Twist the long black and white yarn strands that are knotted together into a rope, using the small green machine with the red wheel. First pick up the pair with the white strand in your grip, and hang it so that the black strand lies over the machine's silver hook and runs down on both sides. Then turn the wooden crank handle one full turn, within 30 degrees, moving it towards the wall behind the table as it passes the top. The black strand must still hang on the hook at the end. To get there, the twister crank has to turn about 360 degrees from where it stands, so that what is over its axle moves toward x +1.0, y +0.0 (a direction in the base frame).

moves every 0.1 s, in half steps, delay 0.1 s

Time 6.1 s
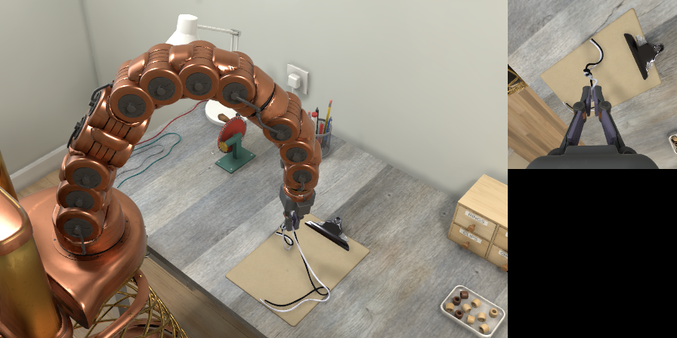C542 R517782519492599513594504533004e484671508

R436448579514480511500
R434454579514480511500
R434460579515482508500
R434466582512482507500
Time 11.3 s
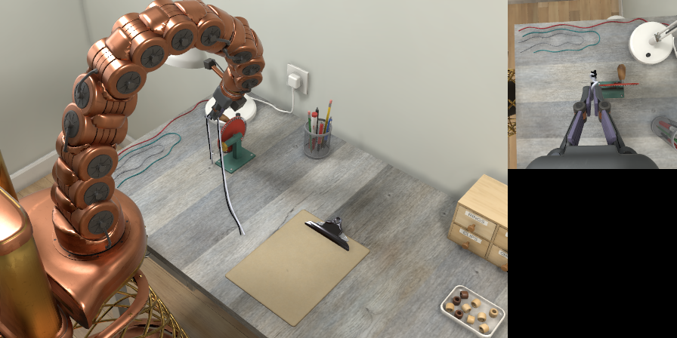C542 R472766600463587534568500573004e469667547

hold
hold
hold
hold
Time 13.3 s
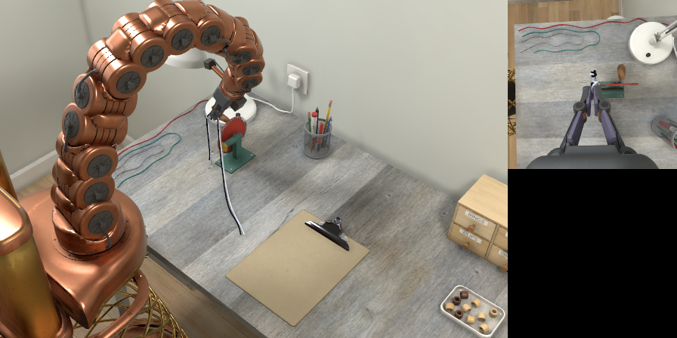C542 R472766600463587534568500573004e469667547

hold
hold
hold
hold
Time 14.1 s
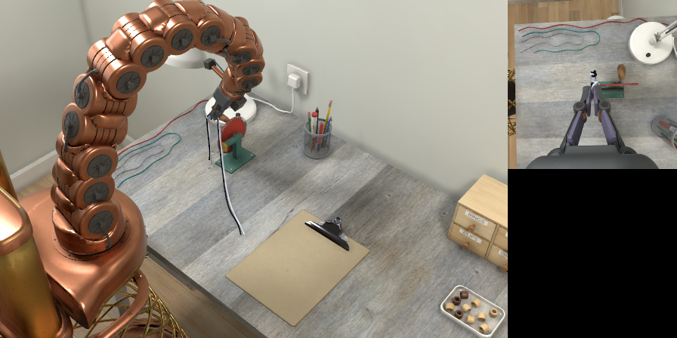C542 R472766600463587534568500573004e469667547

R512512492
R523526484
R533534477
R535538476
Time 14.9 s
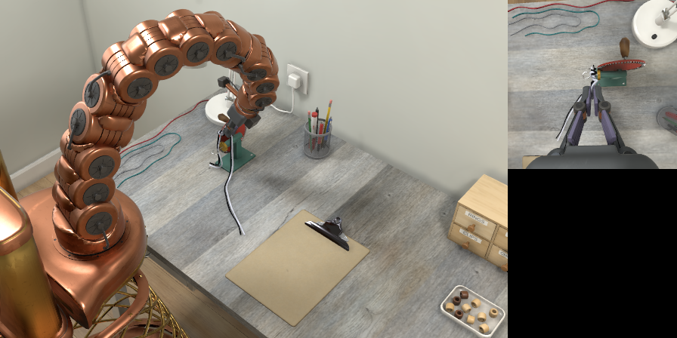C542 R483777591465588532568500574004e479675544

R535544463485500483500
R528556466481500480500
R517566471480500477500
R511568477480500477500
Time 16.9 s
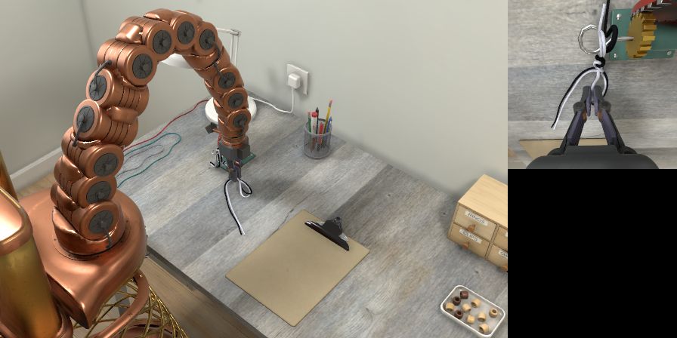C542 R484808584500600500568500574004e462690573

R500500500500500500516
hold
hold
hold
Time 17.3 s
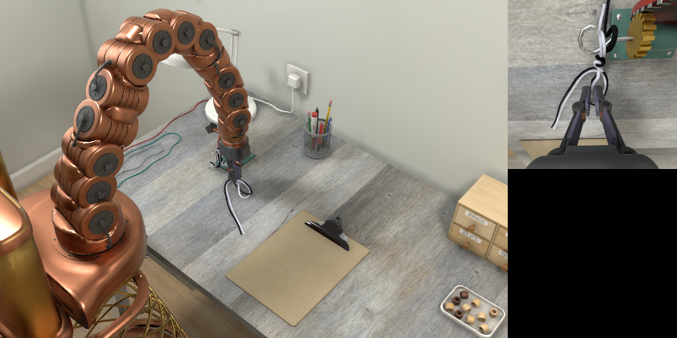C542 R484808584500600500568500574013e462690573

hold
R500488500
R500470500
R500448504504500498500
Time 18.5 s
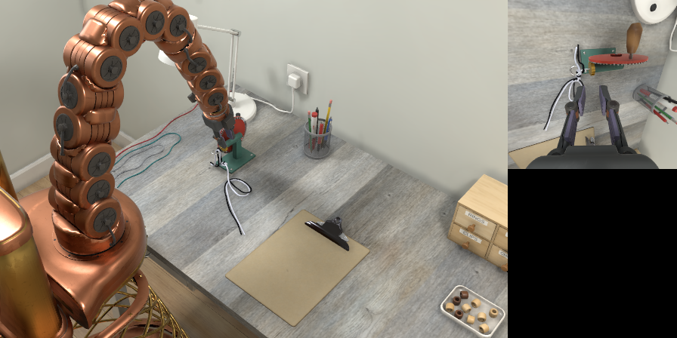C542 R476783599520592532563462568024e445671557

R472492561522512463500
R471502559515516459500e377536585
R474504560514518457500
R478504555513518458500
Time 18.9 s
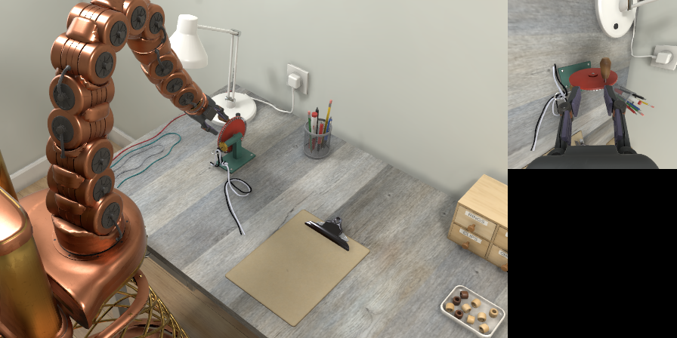C542 R470781612547578541554438556040e423677573

R486504545512516465500
R496510533508514471500
R511516526506514477500
R516522519504514480500
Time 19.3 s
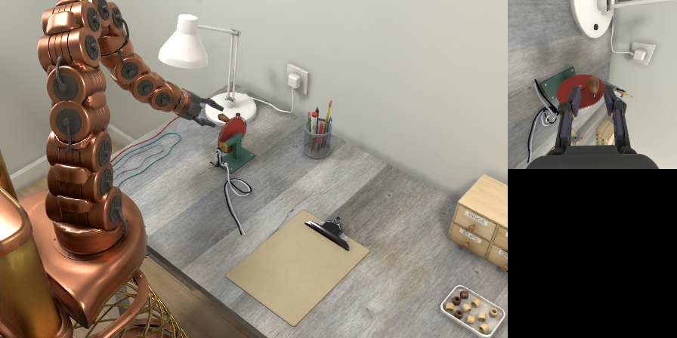C542 R469782621568561539543423546040e402690586

R521526514505514482500
R519522511504510485500
R514518506502508490500
R506510504
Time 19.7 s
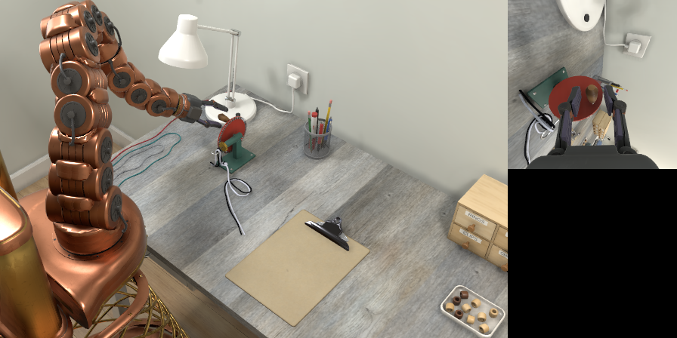C542 R473787624578552534537417541040e399700594

R502506504501502497500
hold
hold
R502500499500500500475
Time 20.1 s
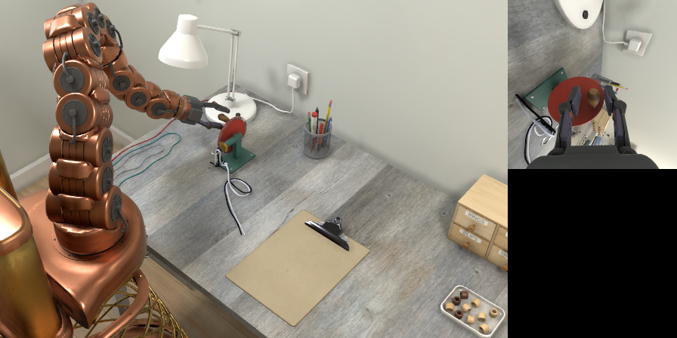C542 R473788624580551533537416540040e399701595

hold
R500500500
hold
hold
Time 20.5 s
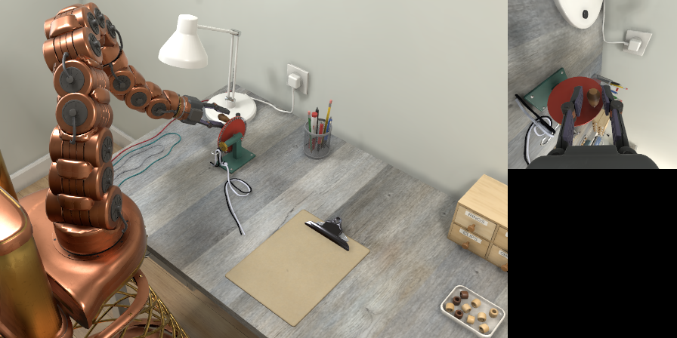C542 R473788624580551533537416540025e399701595

hold
hold
R503504501500500500500
R505504506502500499490
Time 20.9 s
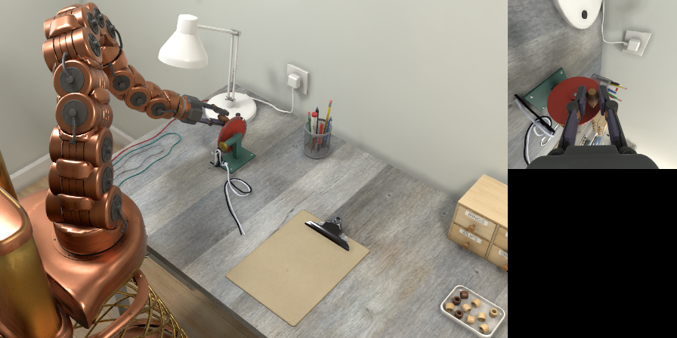C542 R473787624580550533536416540021e399701595

R514508515504500496500
R523514524510500493500
R529524532512500492500
R533536535511498490504e522560531
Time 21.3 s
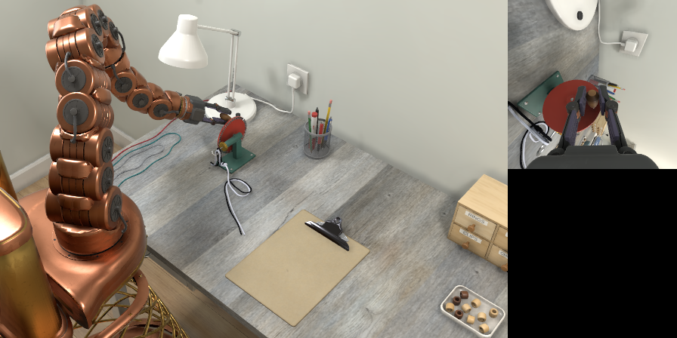C542 R477789628582545536533413536021e403706598

R529548531509498491490
R522556522508500494494
R512558512
R502556499499500503500
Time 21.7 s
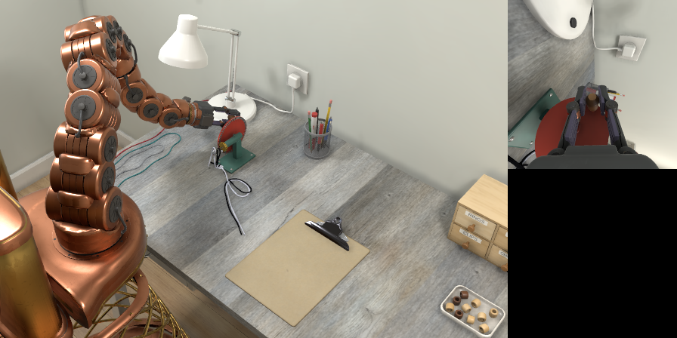C542 R482798634584538538527409530021e408720605

R492554488495500507490
R483550479491500509500
R474540470487500511500
R468530462487500513500
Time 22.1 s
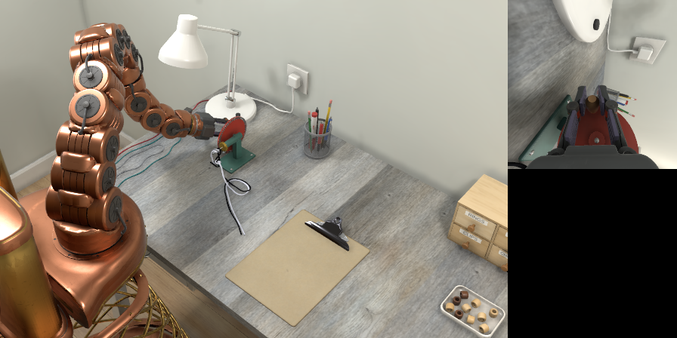C542 R480808632582544536532412534020e408724606

R463516458485500514500
R459504453483500515500
R460490455483500515500
R462476459486500512505e463452471
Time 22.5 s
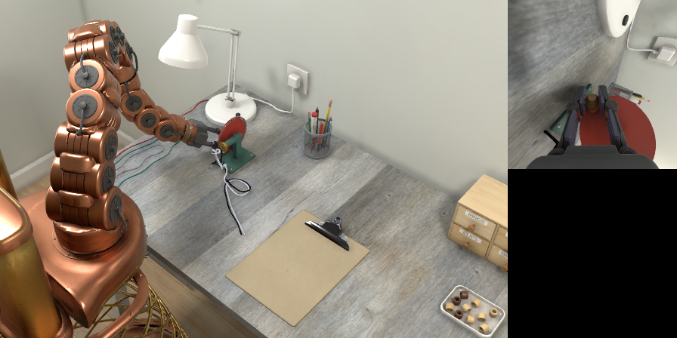C542 R473811623577556531541420544021e404717602

R467464465487500511490
R471454469490500507490
R480448477496502504500
R485446483
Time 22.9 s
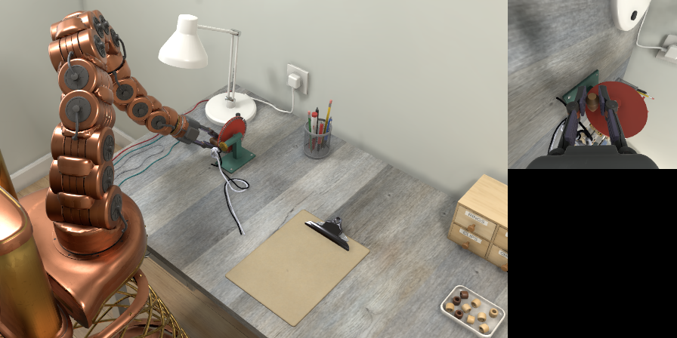C542 R467803617572564526546427551021e398705596

R492446493503502496500e471462472
R500446500505500493500e475472477
R510452511511500490500
R520458523515500486500
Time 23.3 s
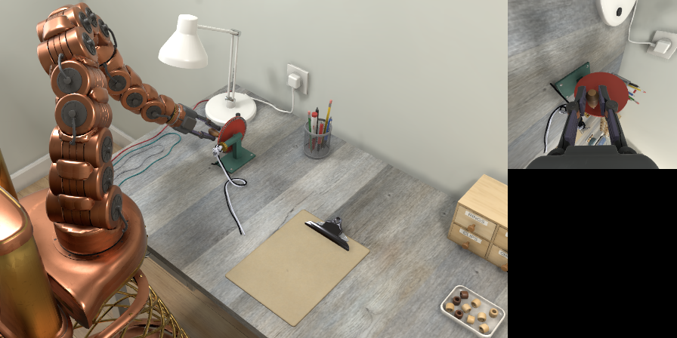C542 R467793617573563527545426549021e395699592

R527470531515500486500
R529484535515500486500
R523494529513500489500
R518498522509498491500
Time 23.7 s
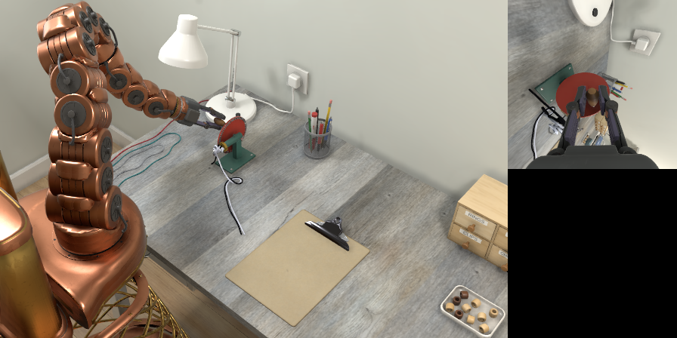C542 R472788622578553532539418542021e397701594

R510502515
hold
R503502505
R502502504502500499500
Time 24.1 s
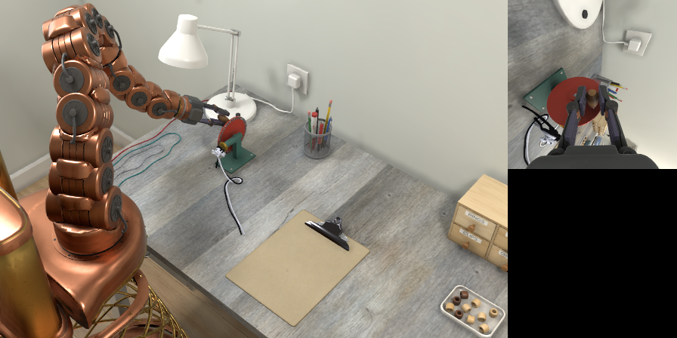C542 R474788624579551533537416540021e398702595

hold
hold
hold
hold
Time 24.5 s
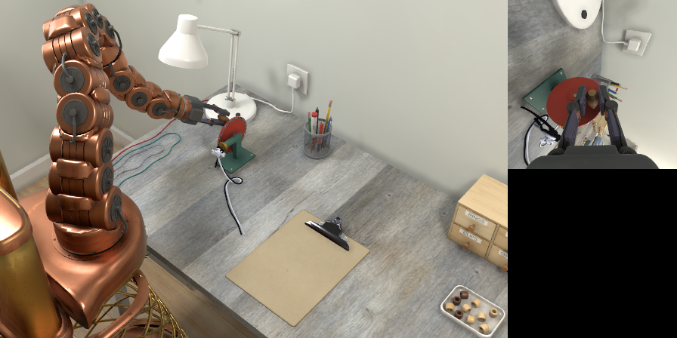C542 R474788624580550533537416539020e398702595

hold
hold
hold
hold
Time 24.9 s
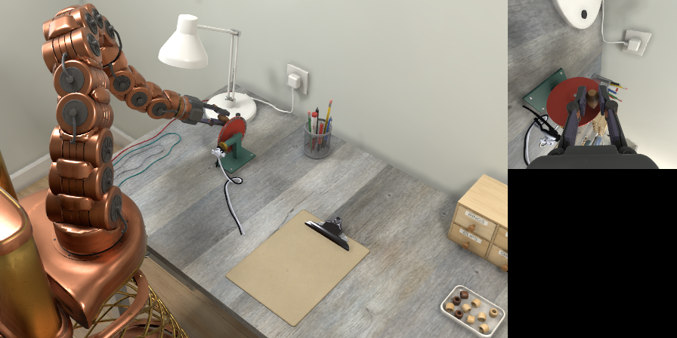C542 R474788624580550533537416539020e398702595

R500500500500500500500
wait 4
R500500500500500500522
hold
hold
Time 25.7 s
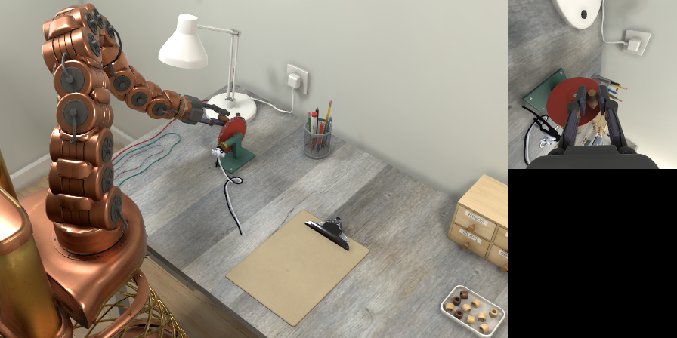C542 R474788624580550533537416539026e398702595

hold
hold
hold
R495494498499496503500
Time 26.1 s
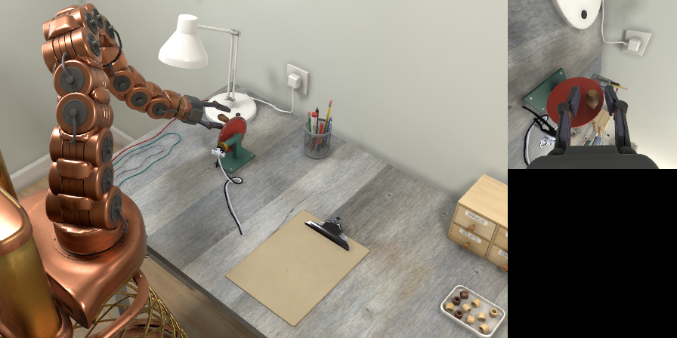C542 R474788624580550533537416539043e398702595

R481486494499492507500
R471476486497486517500
R467470474494482528500
R478472460490480534500
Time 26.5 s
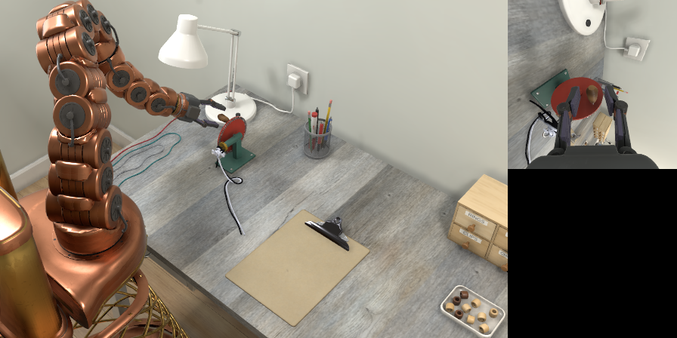C542 R468783622570559540542421545043e400692587

R493482450491482540500
R503488447490482543500
R506488445490482543500
R506486445490480543500
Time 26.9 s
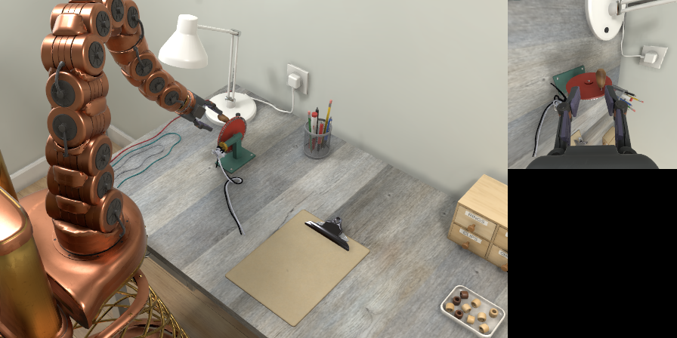C542 R467780611545579543555438556043e426674568

R508488445490480543500
R508488449492484538500
R506488459493486530500
R505492473495490522500
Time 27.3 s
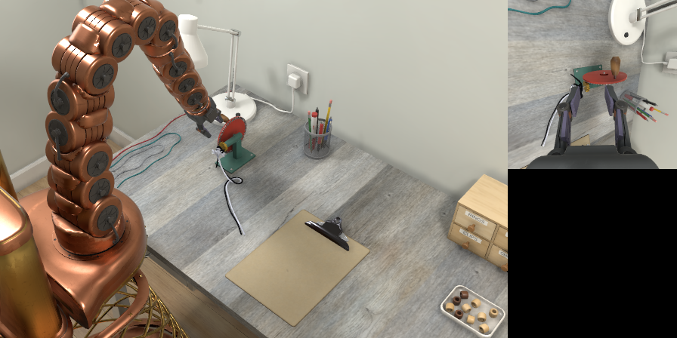C542 R468778601518589542562457566043e446668549

R505496482496494515500
R502498490498496510500
hold
hold
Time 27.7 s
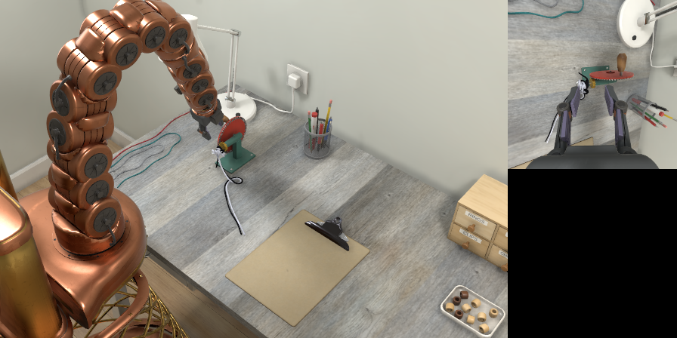C542 R469777598509591541562462568043e451667545

R500500500
hold
hold
hold
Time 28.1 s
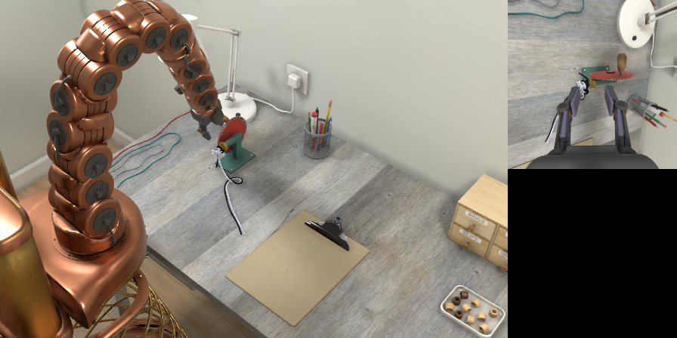C542 R469777598509591541563462568043e451667545

hold
hold
hold
hold
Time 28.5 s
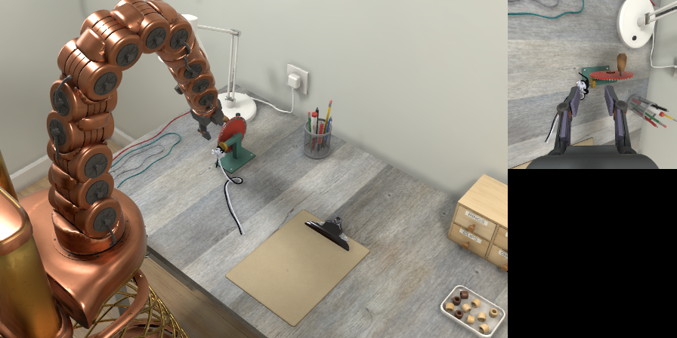C542 R469777598509591541563462568043e451667545

done
